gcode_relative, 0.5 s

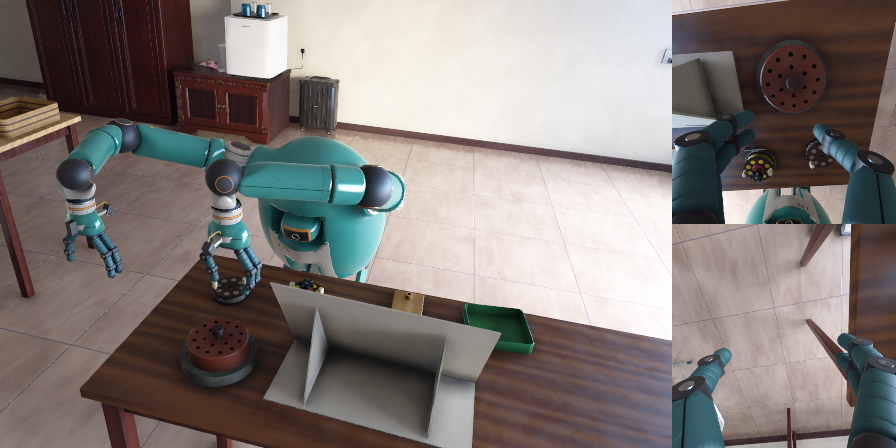R 558 -352 938, 0 -2 -100, -3 100 -2, 117, tips 0 -68 145, 12 66 147, -12 66 147. L 563 47 1016, 0 1 -100, 0 -100 -1, 65, tips 0 42 145, 12 -41 147, -12 -40 147. Base. Camera 1297 549 1633, -82 -31 -47, -38 92 6

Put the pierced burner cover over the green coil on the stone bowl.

T1 G91 G1 X0.0 Y0.0 Z0.0 A0.0 B0.0 C0.0 S117.4
T2 G91 G1 X-31.1 Y12.0 Z4.7 A-0.3 B0.1 C0.0 S65.4
